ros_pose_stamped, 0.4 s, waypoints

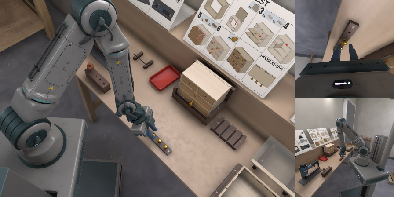R 178 -388 51, -12 -49 -86, 97 -24 1, 25. Base. Camera -240 -341 1030, 51 -2 -86, 4 -100 4
pose: {position: {x: 0.1780, y: -0.3878, z: 0.0506}, orientation: {x: 0.761, y: 0.594, z: -0.204, w: 0.163}}
gripper: {position: 0.0246}
base: {forward: 0.0000, left: 0.0000, turn_left: 0.000}

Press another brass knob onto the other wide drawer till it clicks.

pose: {position: {x: 0.1776, y: -0.3886, z: 0.0305}, orientation: {x: 0.761, y: 0.594, z: -0.204, w: 0.163}}
base: {forward: 0.0000, left: -0.0001, turn_left: 0.000}
